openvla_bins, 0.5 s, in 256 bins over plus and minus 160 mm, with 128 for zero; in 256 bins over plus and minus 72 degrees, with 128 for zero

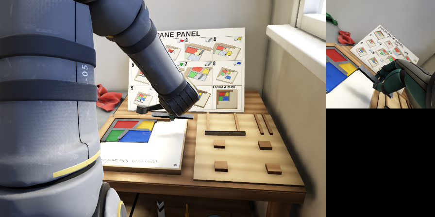R 26 16 689, -2 65 76, 12 -75 64, 6, tips 12 29 104, 20 47 105, 5 48 105. Base. Camera 1269, -7 -90 -44

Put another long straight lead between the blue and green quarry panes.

53 156 113 102 133 127 0 128 128 128 128 128 128 128 128 128 128 128 128
